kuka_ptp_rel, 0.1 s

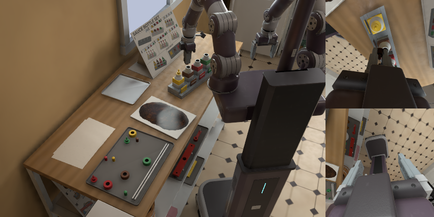R joints -18 11 14 126 0 29 18, 336 -101 262, 0 0 -100, 0 -100 0, 94. L joints 12 26 30 93 -1 32 89, 441 269 189, -1 1 -100, 98 18 -1, 15. Torso joints 878. Base. Camera -969 576 1165, 73 -9 -68, -12 -99 0

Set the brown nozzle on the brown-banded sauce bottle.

R: PTP_REL {A1 -0.07, A2 -0.12, A3 0.02, A4 0.13, A5 -0.03, A6 -0.06, A7 0.10}
L: PTP_REL {A1 -0.33, A2 1.59, A3 0.25, A4 -1.12, A5 0.02, A6 -0.74, A7 0.31}
L: GRIP(0.0)
